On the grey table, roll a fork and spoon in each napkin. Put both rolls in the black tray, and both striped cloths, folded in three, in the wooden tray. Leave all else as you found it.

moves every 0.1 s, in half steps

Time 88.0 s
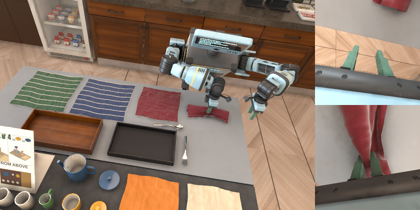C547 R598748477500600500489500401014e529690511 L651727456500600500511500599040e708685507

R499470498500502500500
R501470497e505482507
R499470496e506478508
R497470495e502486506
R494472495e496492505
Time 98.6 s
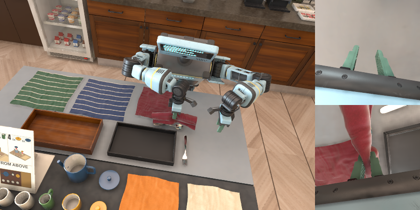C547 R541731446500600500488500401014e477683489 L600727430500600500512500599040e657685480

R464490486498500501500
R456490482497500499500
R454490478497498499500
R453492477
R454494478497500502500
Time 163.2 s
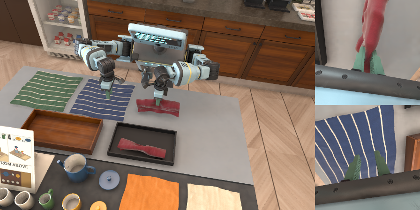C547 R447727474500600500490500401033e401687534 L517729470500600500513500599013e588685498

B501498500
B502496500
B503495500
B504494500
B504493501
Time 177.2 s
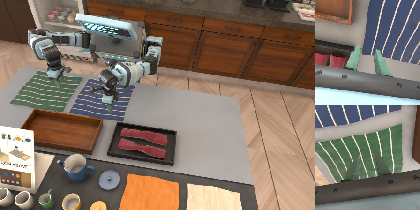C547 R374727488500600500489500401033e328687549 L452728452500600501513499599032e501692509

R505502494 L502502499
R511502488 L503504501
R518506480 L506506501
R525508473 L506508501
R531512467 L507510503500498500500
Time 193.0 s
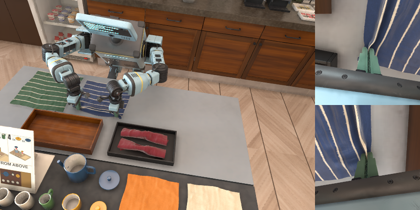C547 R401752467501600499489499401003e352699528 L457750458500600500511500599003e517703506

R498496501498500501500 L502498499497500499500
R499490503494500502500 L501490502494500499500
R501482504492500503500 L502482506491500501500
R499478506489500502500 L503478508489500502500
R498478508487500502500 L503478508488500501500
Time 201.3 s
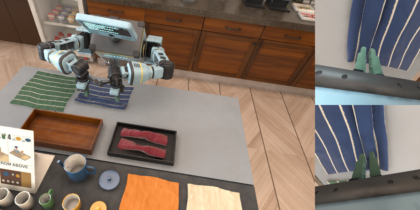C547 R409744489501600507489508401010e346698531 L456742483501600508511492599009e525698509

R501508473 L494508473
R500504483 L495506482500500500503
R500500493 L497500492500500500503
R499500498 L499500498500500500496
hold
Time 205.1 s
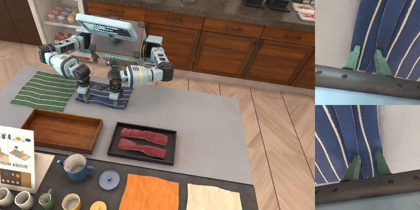C547 R409752488500600503489503401034e346702530 L455749481500600503511497599035e526701508

R500502507500500500506 L502504506502500499506
R502502506 L501504509
R502504506500500500506 L500504507502500499506
R502502506 L502504506
R500502507503500501507 L502504506500500500506
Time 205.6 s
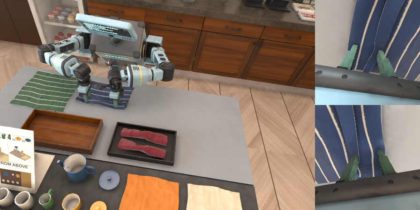C547 R410751490500600503489503401051e345702531 L455749483501600503511497599052e527701508

R500504507 L501504509
R502504506500498500506 L500504507503500501506
R500502507 L502504506
R499502506500500500506 L502504506502500499506
R500502507 L501504509
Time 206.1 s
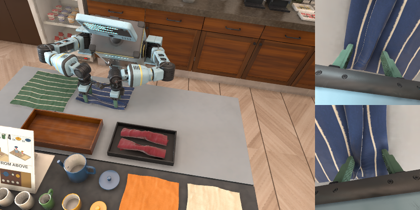C547 R410751492500600503489503401064e344702531 L455749485500600503511497599065e528701509

R502504506502500499506 L500504507502500499506
R502504506 L500504507
R499502506501500502506 L502504506503500501506
R500504507 L503504508
R502504506 L502504506
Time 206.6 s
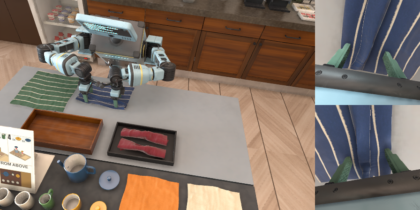C547 R410751493500600503489503401076e344702531 L455749487500600503511497599077e529701509

R501502504502500499500 L501504504
hold
hold
hold
hold
R500500500 L501500502
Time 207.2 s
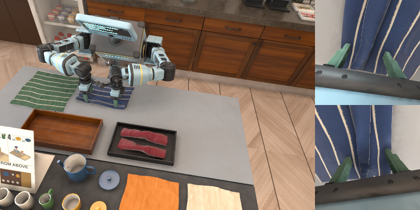C547 R410751494500600503489503401076e343702531 L455749487500600503511497599077e529701509

R500496500500500500497 L501496502502500499497
R500490500 L500490500
R499484498502500499497 L499484498500500500497
R498484497 L501484497
R496488498500502500491 L501488494500500500491
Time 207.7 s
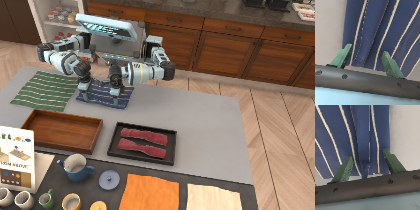C547 R410748493501600504489504401064e343701532 L456746487501600504511496599064e528699509

R494490492 L500492490
R491492487498500501491 L500494486500500500490
R488494479 L500496476
R485496474500500500490 L500496468497500499491
R485498474500500500500 L500498468
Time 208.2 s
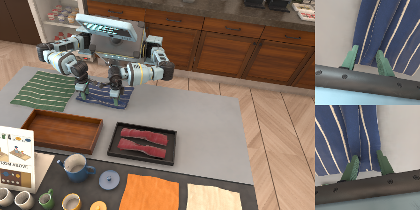C547 R406747488500600504488504401042e344700532 L456745481501600503511497599043e526699509

R486500476498500501495 L501498470498502501494
R489500481 L500500476
R493500486 L500502483
R496502491 L500504490
R495506493499500498497 L500504493e498494501
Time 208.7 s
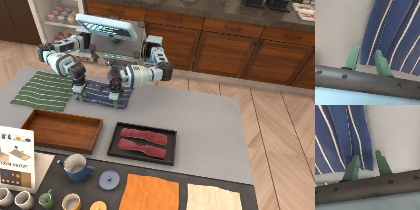C547 R404747484500600503489503401034e344701531 L456745476500600503512497599037e525700508

R498506497 L499504496
L501502497499498498497
hold
L500500500500500500500
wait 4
R500502500 L500502500
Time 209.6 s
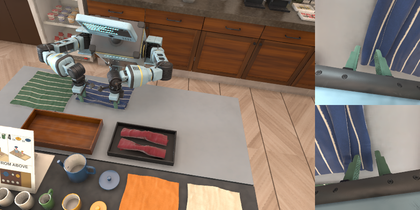C547 R404747484501600502489502401034e344701531 L456745475501600502511498599034e524699508

R500506500 L500506500
R500510500 L501510497
R500512500498500501500 L501512497
R500512500 L501512497498500501500
R500512500 L501510497
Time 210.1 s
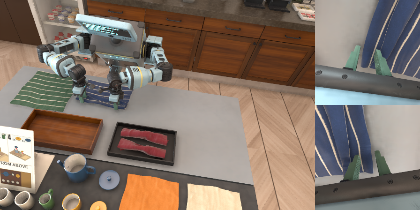C547 R404750484500600502489502401034e344702531 L456748475500600502511498599034e524701508

R500510500 L499508498
R500506500 L499506498
hold
hold
hold
L499502503
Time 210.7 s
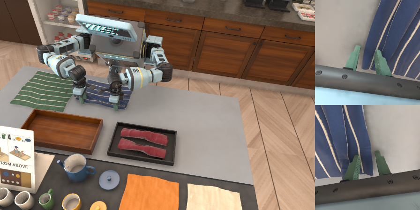C547 R404751484500600502489502401034e344703531 L456749474500600502511498599034e525701508

R498504501 L499504503
R498506501 L500506500
R500506500 L500508500
R500506500 L500508500
L500510500
R500506500501498502496 L500508500500500500497
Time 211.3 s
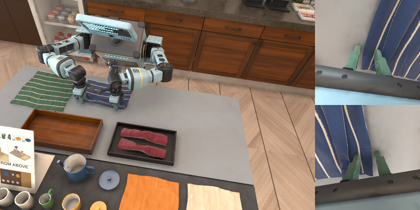C547 R404752484500600502489502401034e343704531 L456750474500600501511499599033e525702508

hold
R500508500500500500500
hold
R499506498500500500495 L499508498500500500495
hold
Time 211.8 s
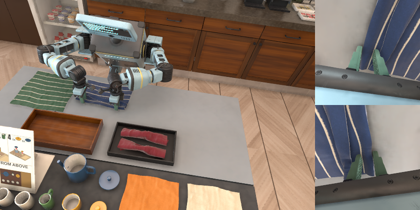C547 R404752484500600502489502401025e343704531 L456750475500600502511498599026e525702508

hold
hold
R501508497500500500495 L501508497500500500494
hold
R499506498
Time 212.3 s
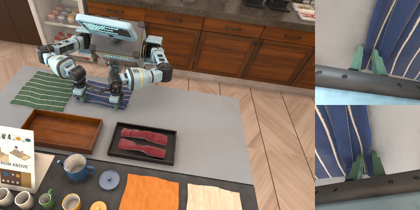C547 R404752484500600502489502401021e344704531 L456750475500600502511498599021e525702508

hold
R499508498500500500495 L500508500500500500496
hold
R499506498
hold
R499506498498500501495 L502508499500500500494
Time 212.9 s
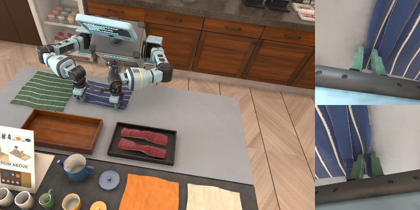C547 R404752484500600502489502401016e343704531 L456750475500600502511498599018e525702508

hold
L500508500
hold
R499508498500500500496 L500508500502500499496
hold
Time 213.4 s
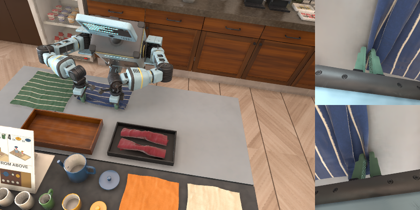C547 R404752484500600502489502401010e343704531 L456750475499600502511498599009e525702508

hold
R499506498
R499506498501500502496 L502508499500500500497
L502508499500500500504
R499508498 L502510499499500498509
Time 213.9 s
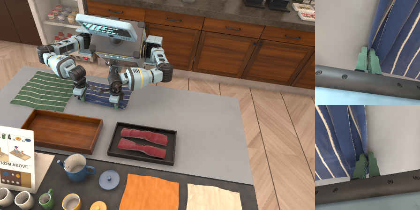C547 R404752484500600502489502401007e344704531 L456750475499600502511498599006e525702508

R499508498500500500500
L502508499502500499490
hold
hold
R499506498
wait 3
R497508499 L502510499
hold
L502508499
R499506498
hold
hold
R497508499
hold
hold
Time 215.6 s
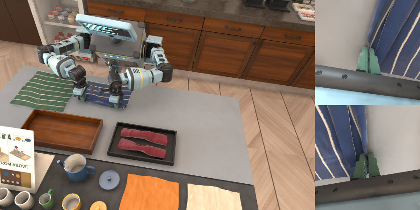C547 R404752484500600502489502401007e343704531 L455750475499600502511498599003e525702508

R499506498
L502510499
hold
R497508499 L502508499
hold
hold
hold
hold
L502510499
hold
R499506498 L502508499
hold
R497508499
hold
hold
hold
L502510499
hold
L502508499
hold
hold
hold
R499506498
L502510499
R497508499
L502508499
hold
hold
hold
hold
R499506498 L502510499
hold
R497508499 L502508499
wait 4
L502510499
hold
hold
R499500498 L502500499499500498500
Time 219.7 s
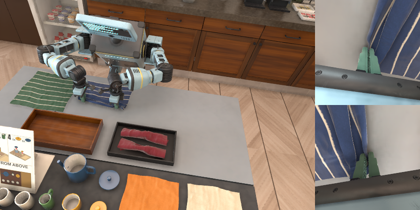C547 R404752484500600502489502401007e343704531 L455750475499600502511498599003e525702508

R499490498498500501500 L501490497
R500478500496500501500 L501478497494498499500
R500466500494500502495 L500468500493498500500
R502460499492500503500 L500460500493500500500
R502458499491500501500 L500458500492500498500e499472506
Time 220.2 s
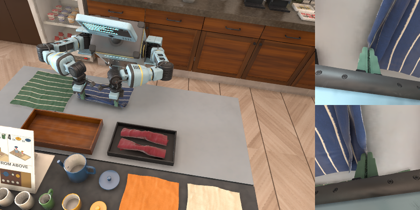C547 R404745484499600497489497401002e344700532 L455743474500600497511503599003e525699508

R500458500488500501500 L500456500488500501500e501466509
R499458498488500501500 L500456500487500502500
R501458497489500502500 L500458500488500501500
R501458497488500503500 L499458498488500501500
R500458500487500502500 L500458500488500501500
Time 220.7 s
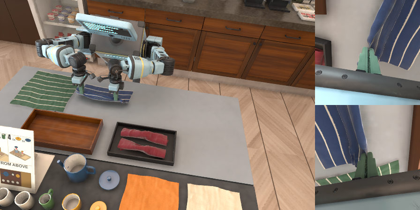C547 R404733483498599486489486402002e343694534 L455731474499599486511514598003e526692511

R499458498488500501500 L500456500488500501500
R501458497488500501500 L500456500488500501500
R501458497487500502500 L500458500487500502500
R501458497487500502500 L500456500487500502500
R501458497488500501500 L500456500488500501500e502472513
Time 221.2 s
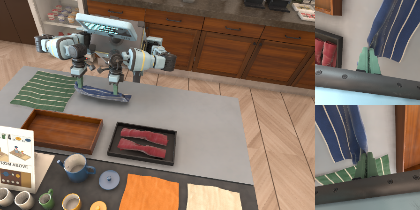C547 R404721483497597475489474404002e343688536 L455719475498597474510526596003e527686513

R499458496488500501500 L499458498488500501500
R499458496488500501500e502472513 L499456498488500501500
R499458496489500502500e503472512 L499456498488500501500
R499458496489500502500 L499458496489500502500
R500458493488500501500 L499458496489500502500
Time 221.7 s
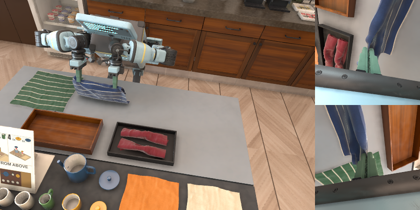C547 R404709482495593465490464407002e344682539 L455707474497593464510536593003e527679516

R500458493487500502500 L499458496488500501500
R498456494487500502500 L498456494487500502500
R498458494488500501500 L498456494487500502500e493498500
R500458493488500501500 L498458494488500501500
R500458493489500502500 L500460493490500500500
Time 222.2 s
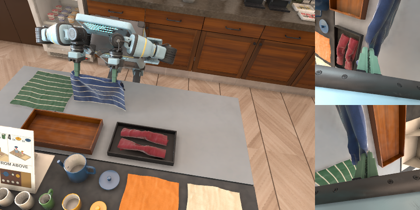C547 R404698479495589454490454412002e345677541 L455695473496589454510546588003e526677518

R500460493489500502500 L500458493488500501500
R500466493491500501500 L498464494489500502500
R498476494493500500500e504502495 L499476496494500502500
R499486496496500501500e503510491 L501486497496500501500
R501494497 L499492498
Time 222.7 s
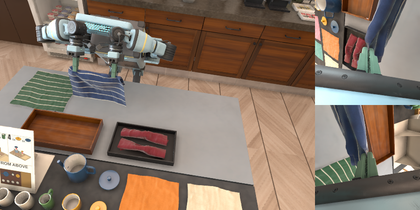C547 R404689478494585448491447415002e347676541 L455687472495585447509553584003e525673520

hold
L500500500
hold
hold
hold
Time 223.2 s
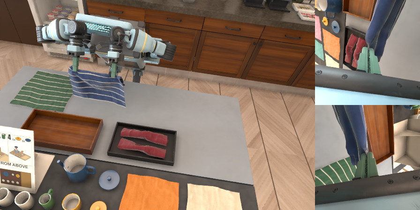C547 R404689478493585448491447415002e347676541 L455686471495585447509553584003e525673520

hold
hold
hold
hold
hold
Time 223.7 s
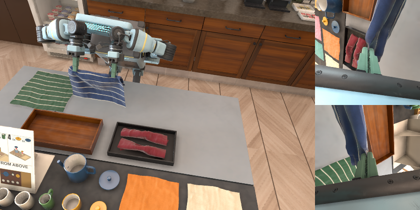C547 R404689478493585448491447415002e347676541 L455686471495585447509553584003e525673520

hold
hold
hold
hold
hold
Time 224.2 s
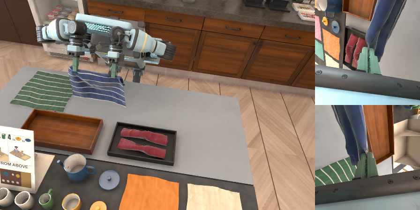C547 R404689478494585448491447415002e347676541 L455686471495585447509553584003e525673520

hold
hold
B502498500
B506493500
B512486501
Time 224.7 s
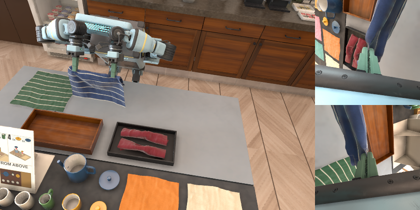C547 R403689477493585448491447416002e346676540 L454686471494585447509553584003e523673519

B517479501
B521474501
B524470501
B526468501
B527467501
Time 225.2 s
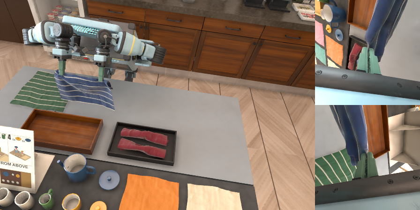C547 R387689467494585448491447415002e330676529 L438686461495585447509553584003e508673509

B526467501
B524469502
B522473501
B518478501
B513484501
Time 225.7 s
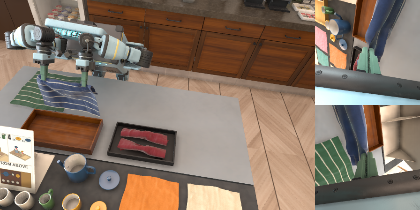C547 R370689455494585448491448415002e313676518 L421687449495585447509553584003e491673498

B508490501
hold
hold
B500500500
hold
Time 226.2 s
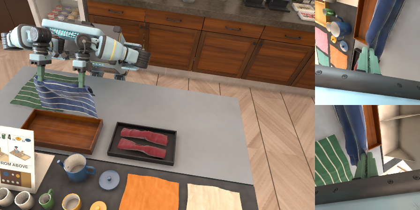C547 R368689454494585448492447415002e310676516 L419686448495585447508553584003e488673497

hold
hold
hold
hold
hold
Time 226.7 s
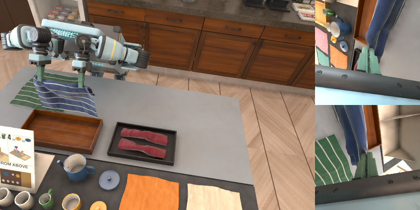C547 R368689454494585448492447415002e310676516 L419686448495585447508553584003e488673497

hold
hold
hold
hold
hold
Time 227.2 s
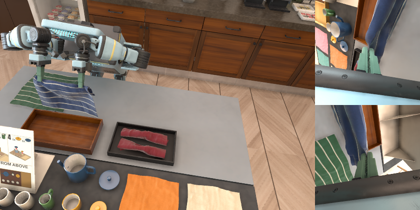C547 R368689454494585448492447415002e310676516 L419686448495585447508553584003e488673497

hold
hold
hold
hold
hold
R501498497 L501498497
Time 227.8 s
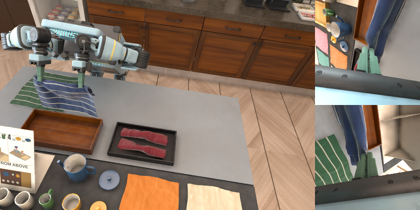C547 R368689454494585448492447415002e310676516 L419686448495585447508553584003e488673497

R498498494 L500498493
R498496489 L498496487
R496496483 L498496482
R496496481 L496496481500502500500
R498498479 L497498478
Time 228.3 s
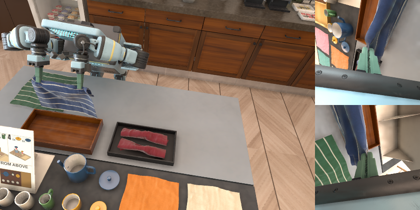C547 R367688450494585448492448415002e312676515 L418685444495585447509553584003e486674496

R498498479497502499500 L498498479
R496500481 L498500479
R498502482500500500500 L498502479
R498506479 L498506479500502500500
R498510479502500499500 L498510479501502502500
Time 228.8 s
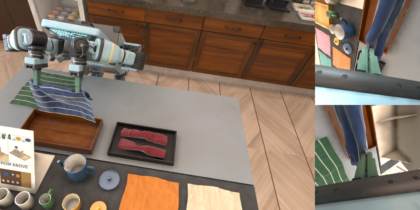C547 R367689445494585447491447416002e314677514 L418686438494585448510553584003e484675495

R496516481 L496516481
R498518487 L498518487502500499500
R499518496503500501500 L499518496
R500518500 L500518500
R500522500 L500520500501500502500
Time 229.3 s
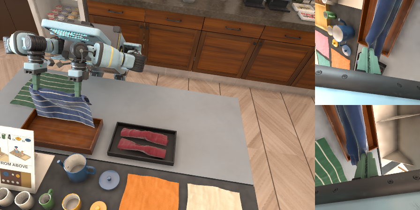C547 R366693442494586449491449415002e314679512 L417691435494586449510552585003e483677493

R500524500 L500524500503500501500
R500524500502500499500 L500524500e506504498
R500522500 L500522500
R499522498 L500520500
R499520496 L499524496503500501500
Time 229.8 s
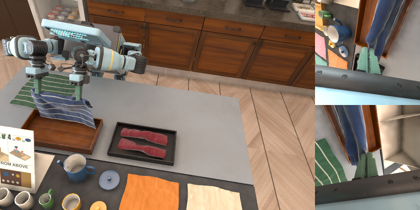C547 R366700442495586450491450414002e312682511 L417697435494586450510551586003e485680492

R499520491 L499520491
R499518488 L499518488
R500518486 L498518487
R499518484503500501500 L500518486
R499516484 L499516484
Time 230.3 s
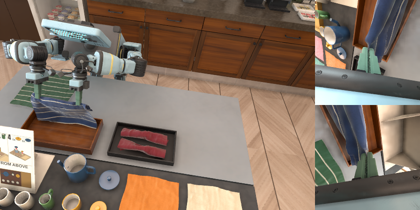C547 R366705438494587451491450414002e312685510 L417702432494587451510549586003e485683491

R499514484 L499516484
R497514485500500500500 L497516485502500499500
R497516485502500499500 L497516485
R499516484 L499516484
R499516484 L499516484
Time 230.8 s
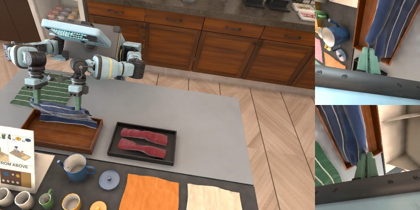C547 R365709434495588452490452413002e313687508 L416707428494587452510549587003e483685489

R499514484 L499516484
R499514484 L499514484
R499516484 L499514484502500499500
R497516485 L498516487
R497516485502500499500 L497516485
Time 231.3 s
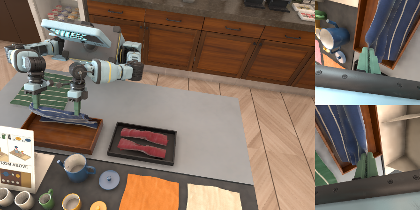C547 R365714430495587452490452413002e314690507 L416711423495588453510548587003e481688488

R499514484 L499516484
R499514484 L499516484501500502500
R499516484 L497516485
R499516484501500502500 L497514485
R497514485 L500516486e493502497
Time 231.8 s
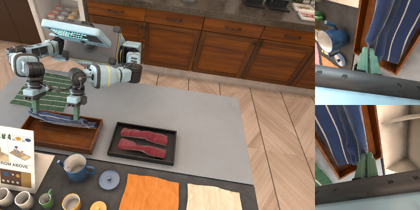C547 R364718425495588453490453412002e317692505 L415715419494588453510547588003e479691486

R499514484 L500516486
R499514484 L497514485502500499500
R497516485502500499500 L497516485
R497516485 L499516484
R499514484 L499516484
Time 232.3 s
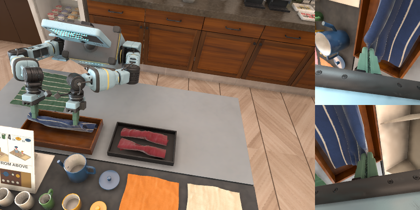C547 R364722421495589454490454412002e319694503 L415720415495589454510546588003e476692486

R499514484 L499516484501500502500
R499516484503500501500 L499516484
R499516484 L499514484502500499500
R500514486 L499514484
R497514485500500500500 L497516485
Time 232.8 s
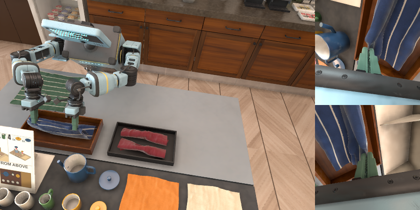C547 R364726417495589455490455411002e322696502 L414724410495589455510545589003e473695485

R497514485 L497516485500500500500
R500514486502500499500 L500514486
R498512487 L499512488502500499500
R499508491 L499510491
R498504494 L498506494
